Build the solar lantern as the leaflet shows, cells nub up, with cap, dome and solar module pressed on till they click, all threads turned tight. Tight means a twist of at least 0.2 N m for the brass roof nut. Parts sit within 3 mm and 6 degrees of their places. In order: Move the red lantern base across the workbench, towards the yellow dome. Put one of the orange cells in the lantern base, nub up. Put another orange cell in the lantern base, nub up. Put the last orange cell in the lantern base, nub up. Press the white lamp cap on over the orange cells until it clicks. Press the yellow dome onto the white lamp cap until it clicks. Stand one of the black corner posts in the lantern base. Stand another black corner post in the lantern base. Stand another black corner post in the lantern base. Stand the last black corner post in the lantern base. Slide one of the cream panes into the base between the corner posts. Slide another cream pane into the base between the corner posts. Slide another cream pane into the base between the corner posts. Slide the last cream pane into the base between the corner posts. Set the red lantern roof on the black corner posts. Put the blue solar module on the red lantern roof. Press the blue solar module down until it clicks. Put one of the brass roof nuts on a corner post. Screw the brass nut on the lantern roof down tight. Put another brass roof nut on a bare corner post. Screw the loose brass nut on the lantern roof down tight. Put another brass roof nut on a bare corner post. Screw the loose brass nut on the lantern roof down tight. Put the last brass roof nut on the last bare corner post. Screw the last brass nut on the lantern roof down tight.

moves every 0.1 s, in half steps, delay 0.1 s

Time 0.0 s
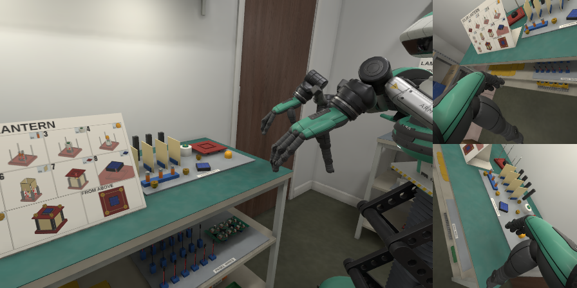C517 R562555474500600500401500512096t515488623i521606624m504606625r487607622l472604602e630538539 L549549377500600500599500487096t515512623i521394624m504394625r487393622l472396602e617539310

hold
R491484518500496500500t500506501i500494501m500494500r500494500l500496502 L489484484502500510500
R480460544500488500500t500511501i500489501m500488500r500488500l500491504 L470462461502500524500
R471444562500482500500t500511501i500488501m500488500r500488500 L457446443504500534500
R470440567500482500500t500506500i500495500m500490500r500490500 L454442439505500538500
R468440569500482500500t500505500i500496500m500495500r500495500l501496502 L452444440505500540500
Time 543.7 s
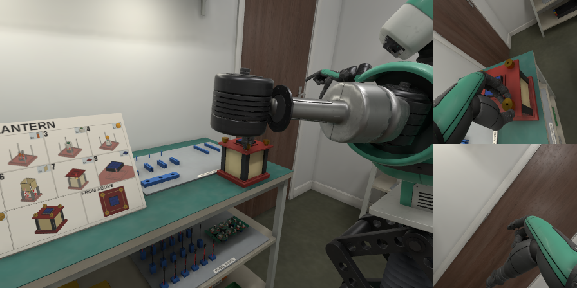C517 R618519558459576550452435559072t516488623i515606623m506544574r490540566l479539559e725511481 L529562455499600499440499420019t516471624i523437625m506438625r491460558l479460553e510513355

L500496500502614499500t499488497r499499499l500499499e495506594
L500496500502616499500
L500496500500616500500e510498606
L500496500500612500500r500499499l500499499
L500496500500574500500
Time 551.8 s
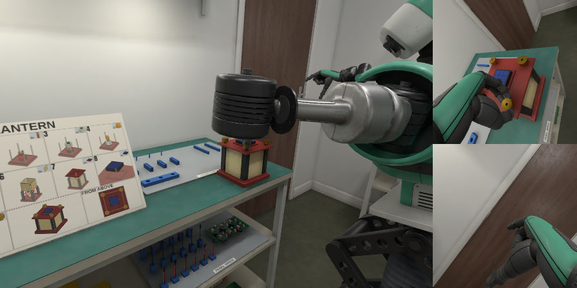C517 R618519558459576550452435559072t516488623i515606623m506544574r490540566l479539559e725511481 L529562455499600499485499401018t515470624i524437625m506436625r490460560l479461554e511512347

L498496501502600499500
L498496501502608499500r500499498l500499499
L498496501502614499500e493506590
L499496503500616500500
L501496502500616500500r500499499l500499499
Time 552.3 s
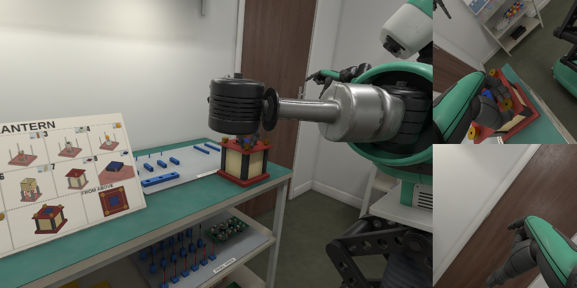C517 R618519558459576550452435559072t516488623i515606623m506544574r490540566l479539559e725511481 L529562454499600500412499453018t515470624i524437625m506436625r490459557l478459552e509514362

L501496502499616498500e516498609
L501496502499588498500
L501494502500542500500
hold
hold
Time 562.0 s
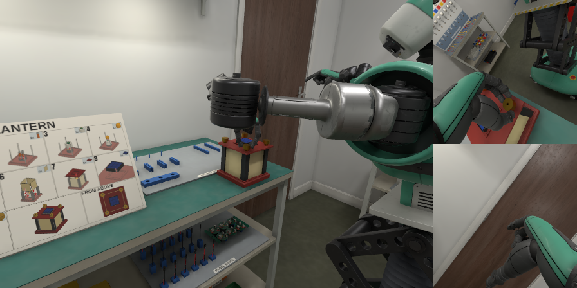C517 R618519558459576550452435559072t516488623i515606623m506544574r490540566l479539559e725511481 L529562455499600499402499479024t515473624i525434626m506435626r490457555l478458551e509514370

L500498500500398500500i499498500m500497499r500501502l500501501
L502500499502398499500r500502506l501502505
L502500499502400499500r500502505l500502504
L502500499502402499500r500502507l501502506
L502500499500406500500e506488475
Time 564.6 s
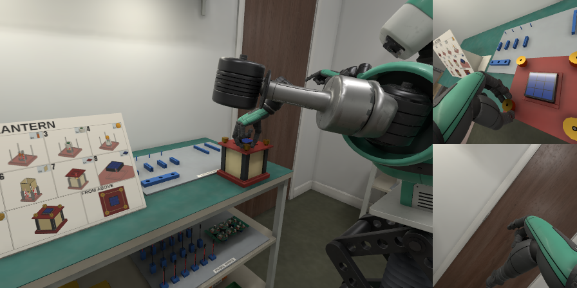C517 R618519558459576550452435559072t516488623i515606623m506544574r490540566l479539559e725511481 L529562455500600500599500489021t515473624i524437626m507437625r490460566l478461559e511506378

L502500499499504498500t502477493i498511496m499508496r500500497l501500497
L502500499499530498500t503471490i497514495m499512495
L500500500500558500500t503473490r500500497l501499497e492498444
L499498498503572501500i498514495m500512495r500500497l501499497
L499498498502576499500
L499498498502578499500i498515495r500500497l500500498
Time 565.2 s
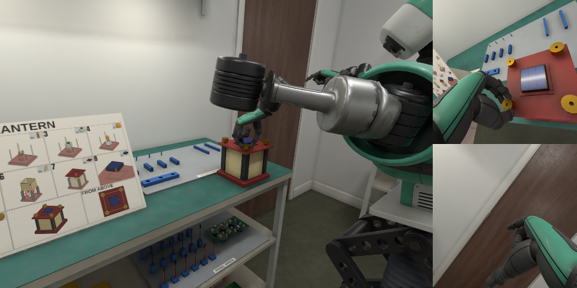C517 R618519558459576550452435559072t516488623i515606623m506544574r490540566l479539559e725511481 L529562455500600499587500450017t516470624i524438626m506438625r491460561l479460555e510507364

L500498500502574499500
L500498500503548501500t501474490r500500497l500500498
hold
L500498500500504500500
Lr499499499l500499499
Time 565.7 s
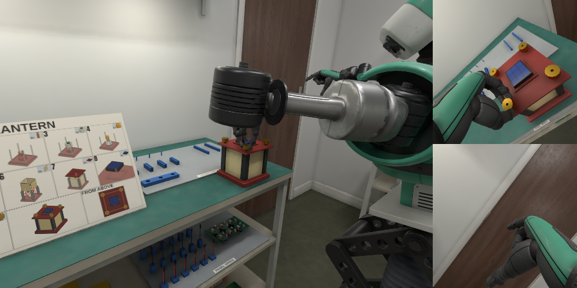C517 R618519558459576550452435559072t516488623i515606623m506544574r490540566l479539559e725511481 L529562455500600500558500419017t516470624i525438626m506438625r491460558l479460552e510510355

hold
hold
Lr500498499l500499499
L500498500502516499500e502496485
L500498500502546499500
L500498500502568499500
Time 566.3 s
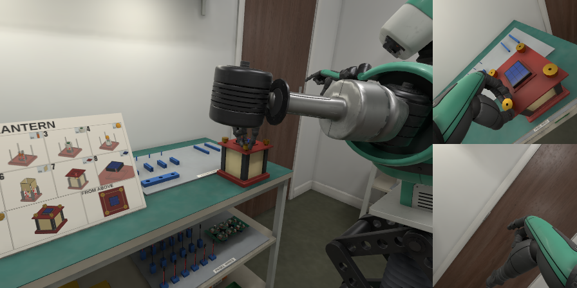C517 R618519558459576550452435559072t516488623i515606623m506544574r490540566l479539559e725511481 L529562455500600500546500411017t516470624i524438626m506438625r490458556l478458551e511510351

L500498500502576499500
L500498500502576499500
L500496500502576499500
L501496502503560501500
L501496502503530501500
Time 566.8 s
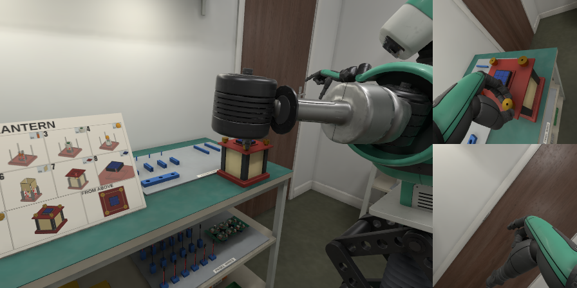C517 R618519558459576550452435559072t516488623i515606623m506544574r490540566l479539559e725511481 L529562455501600500483500402017t516470624i524438626m506438625r490458556l478458551e511512347

Le500492504
hold
hold
hold
hold
L500496500500532500500
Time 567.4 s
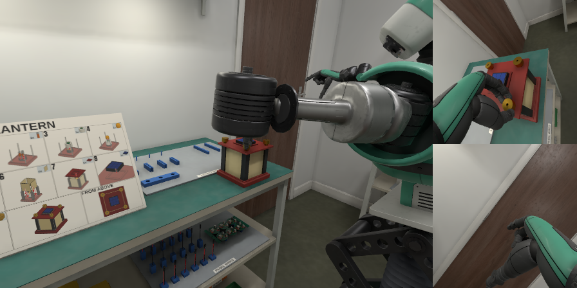C517 R618519558459576550452435559072t516488623i515606623m506544574r490540566l479539559e725511481 L529562455501600500479500402017t516470624i524438626m506438625r490458556l478458551e511511347

L500496500501562502500t500474490r500499499
L500496500501576502500
L500496500500578500500
L500496500500578500500
L500496500500572500500e495500554
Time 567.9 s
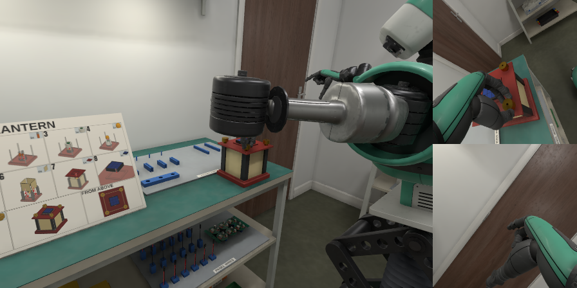C517 R618519558459576550452435559072t516488623i515606623m506544574r490540566l479539559e725511481 L529562455500600500430500429017t516470624i525438626m506438625r490457556l478458551e509514357

L500496500500546500500
L500496500500518500500
hold
hold
hold
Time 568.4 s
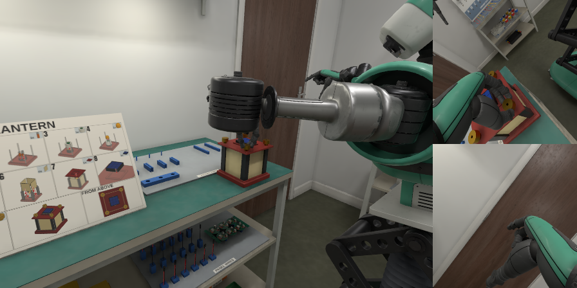C517 R618519558459576550452435559072t516488623i515606623m506544574r490540566l479539559e725511481 L529562455500600500413500450017t516470624i525438626m506438625r490457556l478458551e509513362

L500496500500516500500
L500496500500530500500
L500496500500536500500
L500496500500536500500
L502496499500538500500
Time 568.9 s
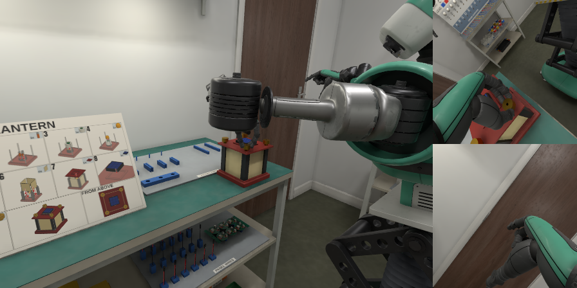C517 R618519558459576550452435559072t516488623i515606623m506544574r490540566l479539559e725511481 L529562455501600500404501472017t516470624i525438626m506438625r490457556l478458551e509514368

L502496499501538502500
L502496499501538502500e503494533
L500496500500536500500
L502496499498536501500
L502496499498534501500t499475491i497516494
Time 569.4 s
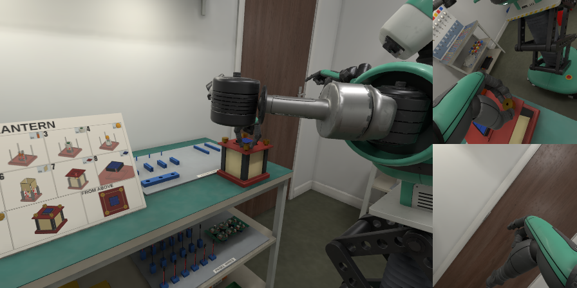C517 R618519558459576550452435559072t516488623i515606623m506544574r490540566l479539559e725511481 L529562455500600500400500505017t517470624i524438626m506438625r490457556l478458551e510514377

L502496499500524500500
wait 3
Lt497477492i497514495m500509496
Lt498490497i499506498m500504498
Lt500501500i500499500m500499500
hold
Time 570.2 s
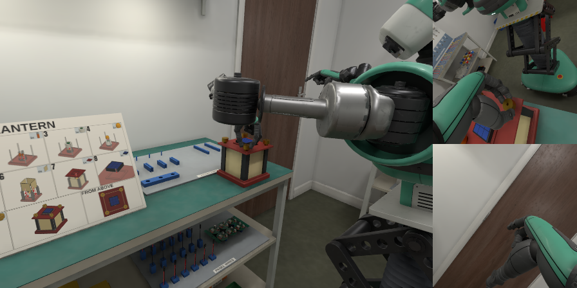C517 R618519558459576550452435559072t516488623i515606623m506544574r490540566l479539559e725511481 L529562455500600500401500515018t517471624i525438626m506438625r490457556l478458551e511514380

Lt500501500i500498500m500498500
Lt500501500i500498500m500498500
L500500500t500503500i500496500m500496500
Lt499508500i500492500m500492500r500502504l500501504
Lt498506500l500501503
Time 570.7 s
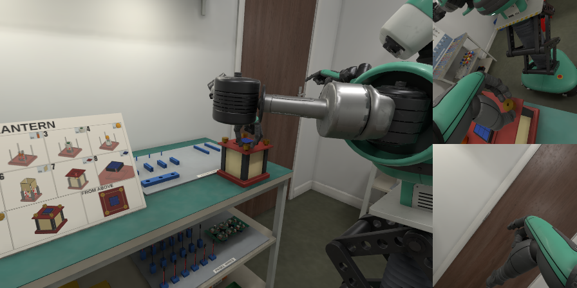C517 R618519558459576550452435559072t516488623i515606623m506544574r490540566l479539559e725511481 L529561455500600500401500515029t517476625i525432626m506432625r490458556l478459551e511514380

Lt499503500i499496499m500496500r500502507l501502506
Lt499500500l500500503
Lr500500504l500500503
Lr500500502l500500502
Lr500500502
Lr500500502
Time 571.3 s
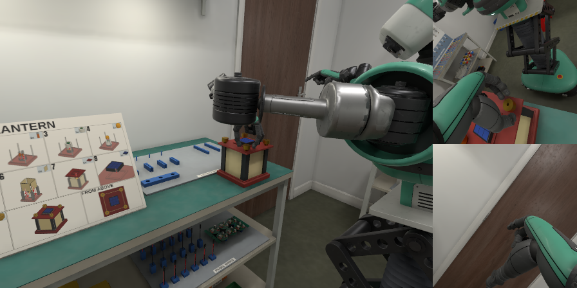C517 R618519558459576550452435559072t516488623i515606623m506544574r490540566l479539559e725511481 L529562455500600500401500515036t515479625i524428625m506428625r490460565l478460558e511514380

Ll500500501
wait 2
Lt500499500l501501501
L499500498500496500500
L499500498500486500500t500492499i500503500m500504499r500500499l501500500
L500500500500456500500t500497500i500501500m500502500r499500500e494494462
L500498500500426500500t500495499i500502500m500502500
